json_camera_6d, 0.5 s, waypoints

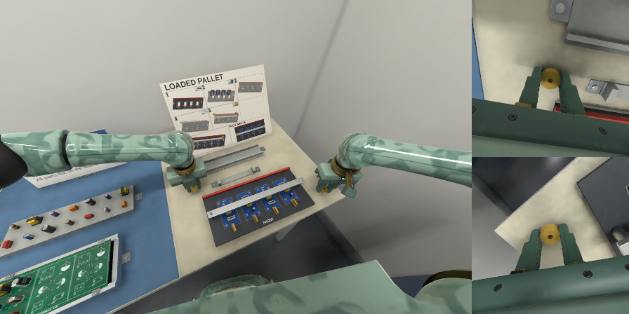R 312 112 557, 0 64 77, -100 -2 2, 26. L -151 108 564, 0 63 77, 94 -27 22, 25. Base. Head -10 50. Camera 522, 0 -64 -77
{"right": {"position": [0.312, 0.112, 0.557], "rotation": [-0.032, 0.771, -0.636, -0.999, -0.024, 0.021], "gripper": 0.026}, "left": {"position": [-0.151, 0.108, 0.564], "rotation": [-0.350, -0.724, 0.594, 0.937, -0.270, 0.222], "gripper": 0.025}, "base": [0.000, 0.000, 0.000], "head": [-0.176, 0.874]}

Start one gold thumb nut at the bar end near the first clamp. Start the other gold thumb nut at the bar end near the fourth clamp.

{"right": {"position": [0.284, 0.064, 0.507], "rotation": [0.341, 0.722, -0.602, -0.940, 0.265, -0.214], "gripper": 0.001}, "left": {"position": [-0.129, 0.086, 0.488], "rotation": [-0.380, -0.713, 0.589, 0.925, -0.294, 0.240], "gripper": 0.001}, "base": [0.000, 0.000, 0.000], "head": [-0.175, 0.873]}
